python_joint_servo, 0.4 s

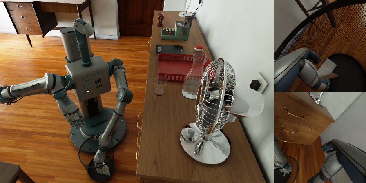R joints 161 77 57 129 73 96 -172, 418 -210 724, 0 0 -100, 97 25 0, 93, tips 15 -10 122, 21 103 119, 4 105 123, -13 105 119, -28 102 98. L joints 85 -14 33 75 51 16 -115, 407 -141 179, -9 14 -99, -47 87 17, 61, tips 15 -9 122, 21 -86 123, 4 -86 123, -13 -86 119, -27 -87 105. Torso joints 355. Camera 1097 -268 1429, -63 41 -65, 54 84 1
right.servo_j([2.812, 1.349, 0.997, 2.244, 1.278, 1.681, -3.007])
right.gripper.move(0.093)
right.move_thumb(0.015, -0.010, 0.122)
right.move_index(0.021, 0.103, 0.119)
right.move_middle(0.004, 0.105, 0.123)
right.move_ring(-0.013, 0.105, 0.119)
right.move_little(-0.028, 0.102, 0.098)
left.servo_j([1.481, -0.242, 0.569, 1.313, 0.883, 0.273, -2.007])
left.gripper.move(0.061)
left.move_thumb(0.015, -0.009, 0.122)
left.move_index(0.021, -0.086, 0.123)
left.move_middle(0.004, -0.086, 0.123)
left.move_ring(-0.013, -0.086, 0.119)
left.move_little(-0.027, -0.087, 0.105)
torso.move(0.355)

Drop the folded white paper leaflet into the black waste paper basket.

right.servo_j([2.811, 1.349, 0.996, 2.244, 1.278, 1.680, -3.007])
left.servo_j([1.355, -0.271, 0.521, 1.159, 0.877, 0.219, -2.003])
left.move_thumb(0.015, -0.010, 0.122)
left.move_index(0.022, -0.085, 0.123)
left.move_little(-0.027, -0.086, 0.105)
